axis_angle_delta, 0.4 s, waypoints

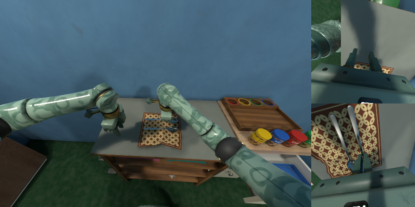R 534 -33 190, 17 -3 -98, 98 -3 17, 6. L 436 191 215, -1 0 -100, 100 -3 -1, 35. Base. Camera 175 4 653, 72 4 -70, 5 -100 0

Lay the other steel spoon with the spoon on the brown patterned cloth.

right position: -0.6 0.0 0.0; rotation: -0.14 0.01 -0.99 0.2; gripper: 0.0
left position: 0.0 0.0 0.0
